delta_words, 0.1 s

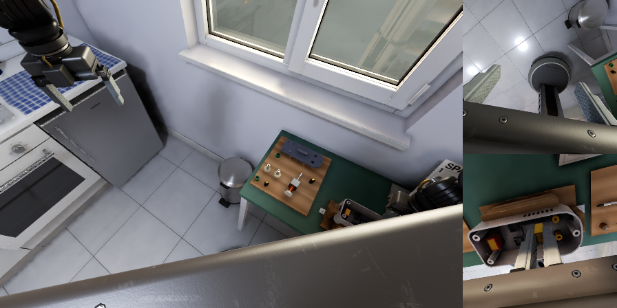R 528 649 172, 0 100 0, 83 0 -55, 11. L -334 318 358, 0 100 0, 98 0 18, 110. Base. Camera 799, 0 83 55, 100 0 0

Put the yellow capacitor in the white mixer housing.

R right 3 down 32 near 2 tipaway 0 close 11 L down 1 away 2 tipaway 0 B500500500
